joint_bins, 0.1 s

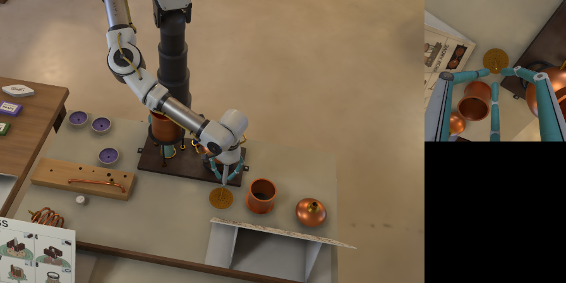R joints 64 9 -79 50 -114 78 65, 611 19 133, 0 0 -100, -91 41 0, 25, tips 0 -19 200, 17 10 200, -17 9 200. Torso joints 486. Base. Camera 1334 -332 1365, -57 23 -79, 31 95 6

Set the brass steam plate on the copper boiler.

125 125 128 120 127 123 124 38 128 128 128 128 128 128 128 128 128 128 128 128 128
